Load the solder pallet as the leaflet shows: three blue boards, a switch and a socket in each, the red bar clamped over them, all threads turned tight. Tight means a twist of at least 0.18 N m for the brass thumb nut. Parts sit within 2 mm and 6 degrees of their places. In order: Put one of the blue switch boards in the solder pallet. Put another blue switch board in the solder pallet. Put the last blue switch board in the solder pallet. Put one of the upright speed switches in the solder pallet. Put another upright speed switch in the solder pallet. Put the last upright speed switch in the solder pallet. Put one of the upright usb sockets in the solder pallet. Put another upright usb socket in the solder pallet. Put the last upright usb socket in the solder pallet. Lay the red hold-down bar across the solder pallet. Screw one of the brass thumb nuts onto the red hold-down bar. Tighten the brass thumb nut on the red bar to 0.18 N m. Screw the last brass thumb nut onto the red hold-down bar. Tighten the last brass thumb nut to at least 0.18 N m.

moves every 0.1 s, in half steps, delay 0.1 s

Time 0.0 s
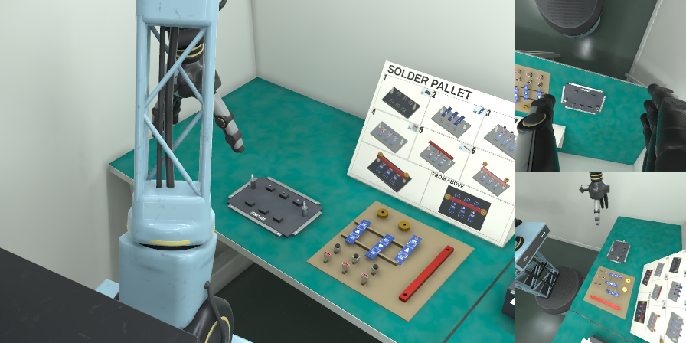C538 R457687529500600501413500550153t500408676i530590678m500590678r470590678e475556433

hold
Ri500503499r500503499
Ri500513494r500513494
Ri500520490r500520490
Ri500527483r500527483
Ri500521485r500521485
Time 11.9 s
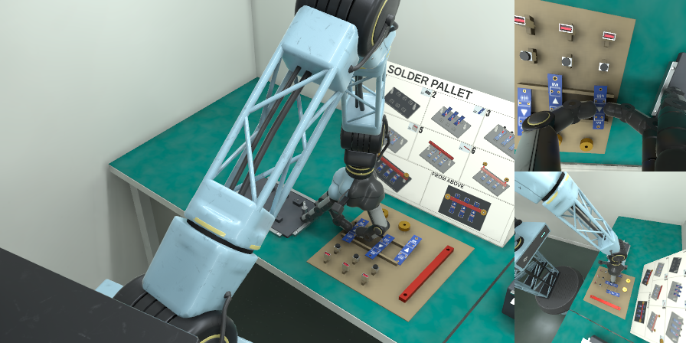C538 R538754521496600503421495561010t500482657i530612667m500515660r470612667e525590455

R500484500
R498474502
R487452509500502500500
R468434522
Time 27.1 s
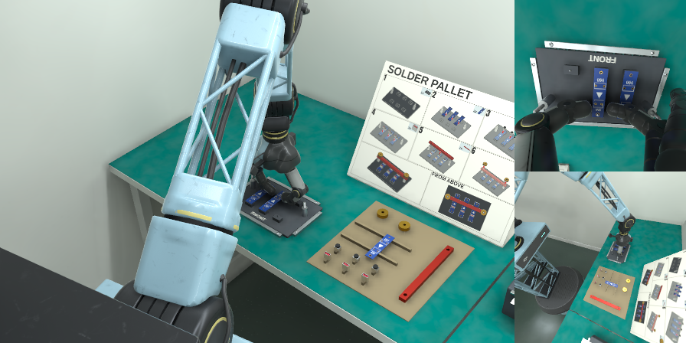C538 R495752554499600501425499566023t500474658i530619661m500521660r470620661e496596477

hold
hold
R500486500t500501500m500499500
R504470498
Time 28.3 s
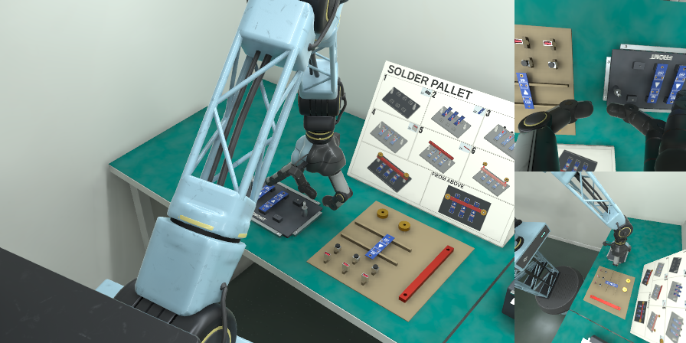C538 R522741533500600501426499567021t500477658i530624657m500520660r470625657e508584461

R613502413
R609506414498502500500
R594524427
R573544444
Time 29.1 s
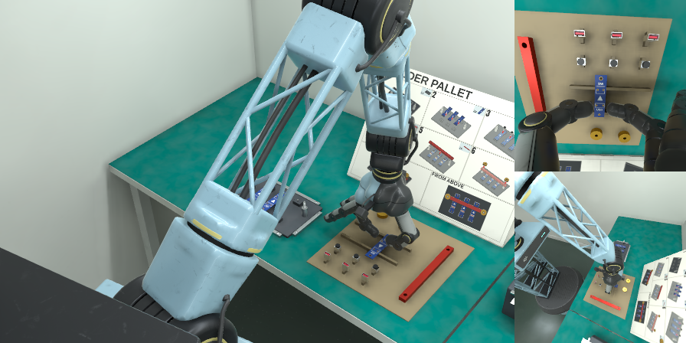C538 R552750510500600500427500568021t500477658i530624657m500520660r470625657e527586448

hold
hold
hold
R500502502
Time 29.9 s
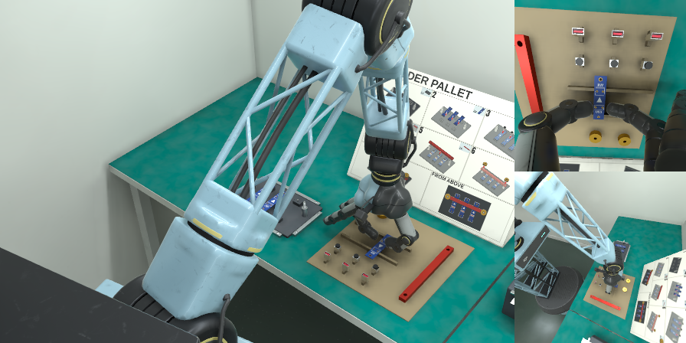C538 R552752510500600500426500568021t500477658i530624657m500520660r470625657e527587449

R500512498
R500510500
hold
hold
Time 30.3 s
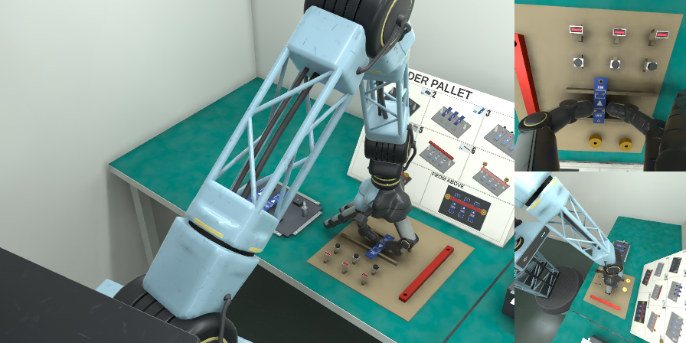C538 R552754510500600500426500568021t500477658i530624657m500520660r470625657e528589451

hold
Rt500503500m500497500
Rt500505500m500495500
Rm500495500
Rt500504500m500495500
Rt500501500m500499500
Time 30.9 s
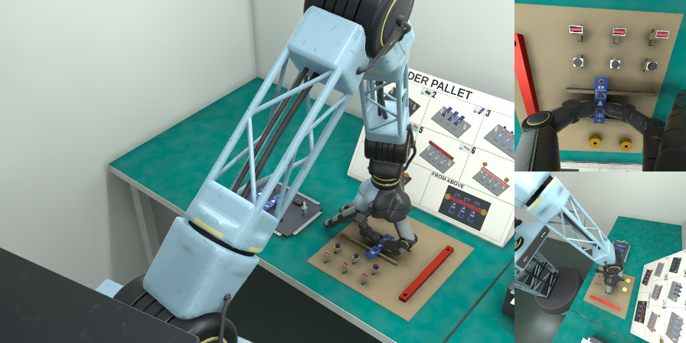C538 R552754510500600500426500568013t500481658i530624657m500516660r470625657e528589451

Rt500501499i500499501m500497499r500499501
Ri500496503r500496503
Rt500501499i500495504m500496499r500495505
Ri500495504r500495504
Rt500502499i500493505r500493505
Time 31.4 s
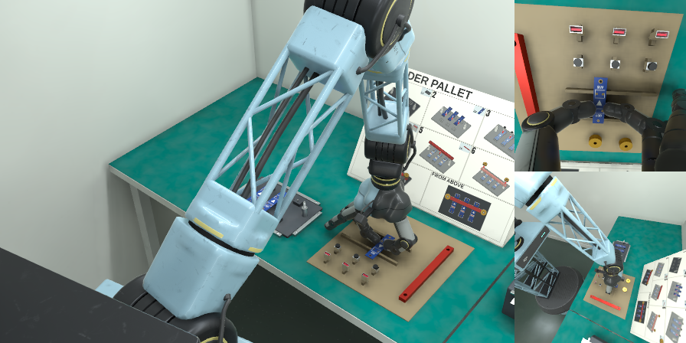C538 R552754510500600500426500568010t500481658i530619661m500514660r470620661e528589451

Ri500493505r500494505
Ri500494504r500494504
R500496500
R500492500500502502500i500497502r500498501
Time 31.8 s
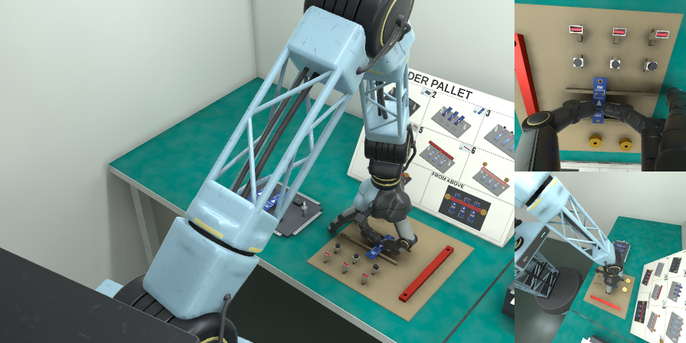C538 R552754510500600500426500568009t500482658i530612666m500513660r470612667e528589450

R494482504500510500500r500499501
R485472509500526500500
R466450521500558500500
R451434530498586500500
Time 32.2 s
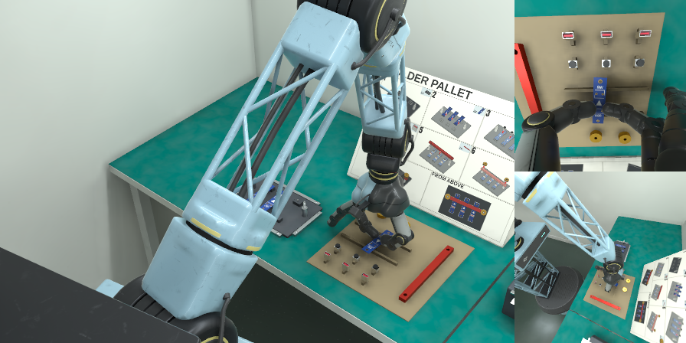C538 R549748512500600500441500581009t500482658i530610668m500513660r470611668e523585451

R443444536498600500500
R439470535498602500500
R443492536498602500500
R443496536498602498500
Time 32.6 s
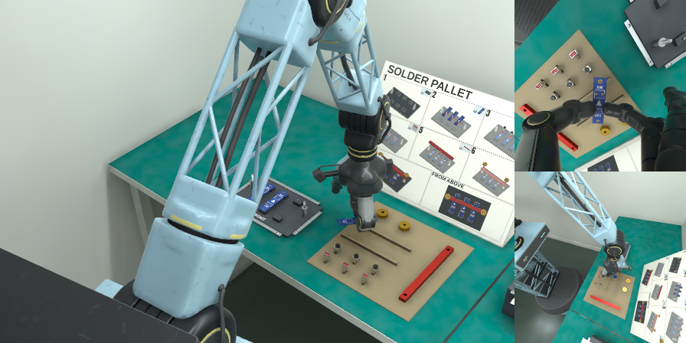C538 R539741518500600500499500600008t500482658i530610668m500513660r470611668e509580455

R441498535500600498500
R441500535500600498500
R443500534500600500500
R441500535500600500500
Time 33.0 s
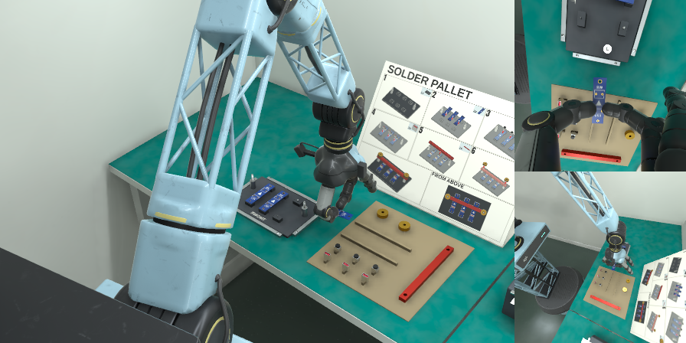C538 R526740526500600500570500571008t500482657i530610668m500513660r470611668e489580465

R443500534500598498500
R443500534500596498500
R443500534500596498500
R445500534500598500500
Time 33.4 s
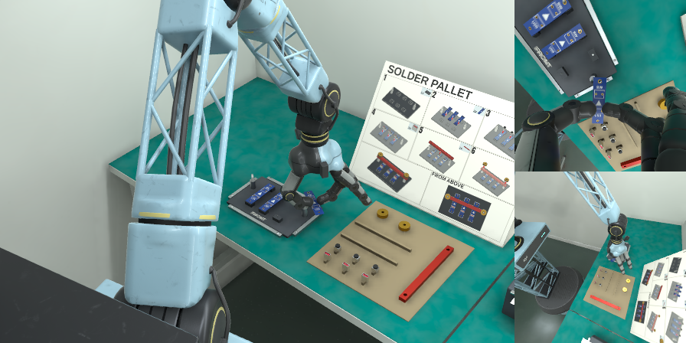C538 R515740532500600500598500519008t500482657i530610668m500513660r470611668e477582470

R445500534500596498500
R447506532500594498500
R452524528500582498500
R462544523500568500500
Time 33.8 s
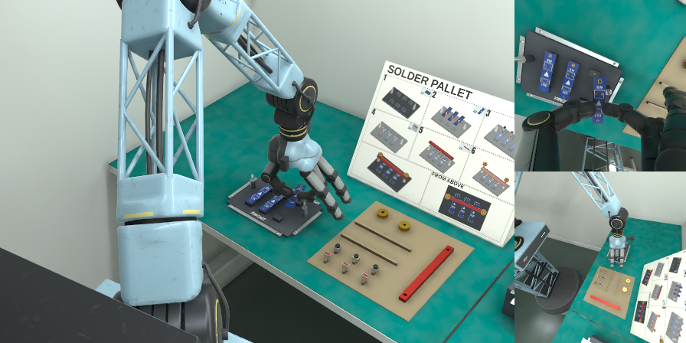C538 R504741539500600500589500454008t500482657i530610668m500513660r470611668e460586475

R477550514500542500500
R490538505500518500500
R498518500
hold
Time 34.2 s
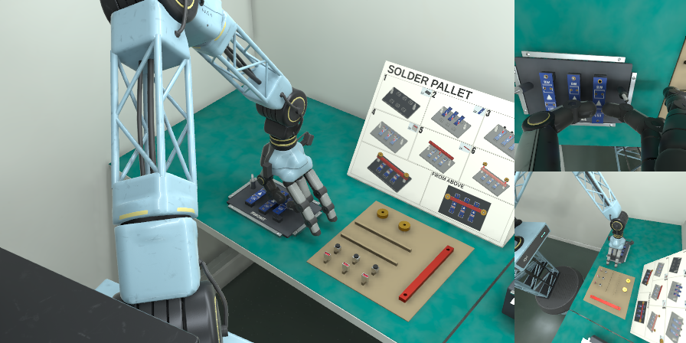C538 R500749541500600499574499433008t500482657i530610668m500513660r470611668e453593481

R500500500502500500500
hold
hold
R502502500
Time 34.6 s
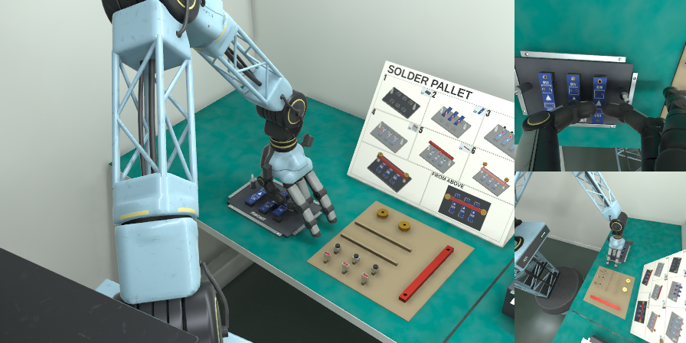C538 R500750541500600500574500433008t500482657i530610668m500513660r470611668e454593481

R500504500502500498500
R500506498
R498506498
R500508498
